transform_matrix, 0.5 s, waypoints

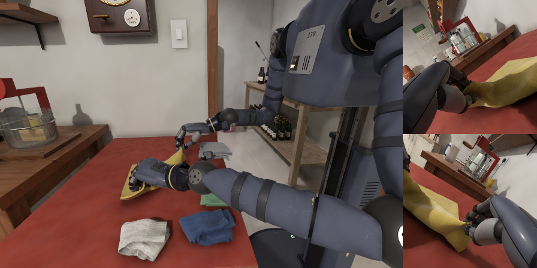R 487 -108 859, 51 9 -86, 86 -5 51, 0, tips 16 48 122, 22 60 126, 4 50 123, -12 50 122, -28 52 110. L 581 90 844, 52 -34 -78, -72 31 -62, 0, tips 16 -42 123, 20 -56 126, 4 -54 124, -13 -49 122, -28 -52 110. Base. Camera 417 548 1161, -1 -94 -35, -100 2 -3
right matrix: -0.009 0.861 0.509 0.487 0.994 -0.046 0.095 -0.108 0.105 0.507 -0.856 0.859; gripper: 0.000; thumb: 0.016 0.048 0.122; index: 0.022 0.060 0.126; middle: 0.004 0.050 0.123; ring: -0.012 0.050 0.122; little: -0.028 0.052 0.110
left matrix: -0.453 -0.724 0.521 0.581 -0.887 0.309 -0.343 0.090 0.088 -0.617 -0.782 0.844; gripper: 0.000; thumb: 0.016 -0.042 0.123; index: 0.020 -0.056 0.126; middle: 0.004 -0.054 0.124; ring: -0.013 -0.049 0.122; little: -0.028 -0.052 0.110
base: 0.000 0.000 0.000

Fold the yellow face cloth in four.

right matrix: 0.027 0.862 0.507 0.467 0.993 -0.082 0.086 -0.123 0.116 0.501 -0.858 0.843; thumb: 0.018 0.060 0.116; index: 0.020 0.045 0.121; middle: 0.004 0.050 0.122; ring: -0.012 0.051 0.122; little: -0.027 0.053 0.110
left matrix: -0.464 -0.719 0.516 0.577 -0.881 0.318 -0.350 0.084 0.088 -0.618 -0.782 0.841; thumb: 0.017 -0.059 0.115; index: 0.021 -0.043 0.121; middle: 0.004 -0.051 0.122
